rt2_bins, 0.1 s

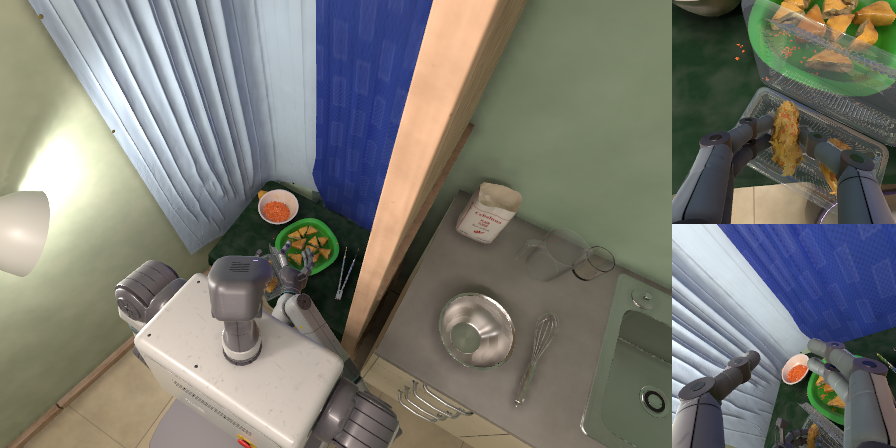R 459 150 375, 89 43 -19, 25 -77 -59, 52, tips 0 -35 146, 12 34 147, -12 34 147. L 444 311 46, 51 -7 -86, -12 -99 0, 23, tips 0 22 146, 12 -18 147, -12 -19 147. Camera 3 -191 1605, 43 20 -88, 50 -87 5

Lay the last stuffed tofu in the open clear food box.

0 128 128 128 128 128 128 130 128 128 128 128 128 128 128 128 128 128 128 123 128 128 128 239 128 128 128 128 128 128 128 128 128
